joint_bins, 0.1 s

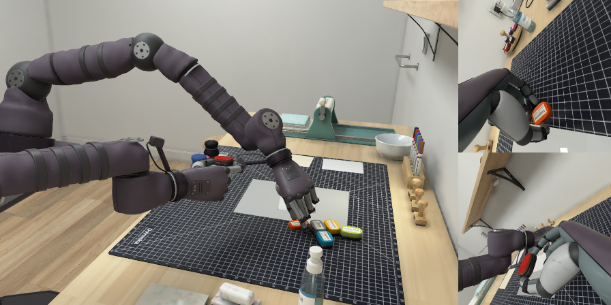R joints 40 78 68 103 -11 -9 5, 659 105 170, -1 99 -13, 100 1 1, 27, tips 15 12 140, 15 70 140, 7 37 65, -9 37 57, -23 36 52. L joints 4 66 -9 63 -136 -23 67, 836 165 18, 29 18 -94, -53 85 0, 26, tips 15 -12 140, 15 -71 140, 6 -35 80, -9 -32 70, -23 -32 63. Torso joints 490. Camera 930 -747 527, -27 90 -35, 96 29 1

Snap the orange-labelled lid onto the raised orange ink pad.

128 128 128 128 128 128 128 26 128 128 128 128 128 128 128 128 128 128 128 128 128 128 128 128 128 128 128 128 128 128 42 128 126 128 128 130 128 128 128 128 128 128 128 128 128 128 128
